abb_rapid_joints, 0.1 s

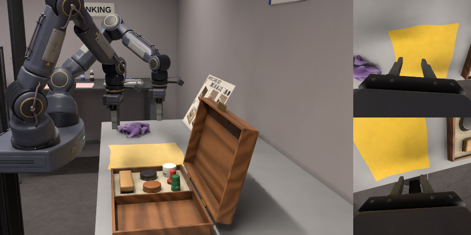R joints -34 31 6 118 -26 47 62, 322 -12 1004, 0 0 -100, -3 -100 0, 44. L joints 8 40 29 95 -43 63 40, 486 131 1002, 0 -1 -100, -3 -100 1, 50. Torso joints 584. Base. Camera 529 -1388 1366, 2 97 -24, 100 -2 1
T_ROB_R: MoveAbsJ [-33.7,30.9,6.2,118.3,-25.9,47.1,61.6], vmax, fine, tool0;
T_ROB_R: g_MoveTo 44.3;
T_ROB_L: MoveAbsJ [7.5,40.2,29.3,95.1,-42.8,62.9,39.8], vmax, fine, tool0;
T_ROB_L: g_MoveTo 50.1;
Set_torso [583.7];
Set_base [0.0,0.0,0.0];

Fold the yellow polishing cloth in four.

T_ROB_R: MoveAbsJ [-33.6,30.9,6.2,118.4,-25.9,47.1,61.5], vmax, fine, tool0;
T_ROB_L: MoveAbsJ [7.4,40.2,29.3,95.1,-42.9,63.0,39.9], vmax, fine, tool0;
Set_base [-8.6,5.7,4.8];
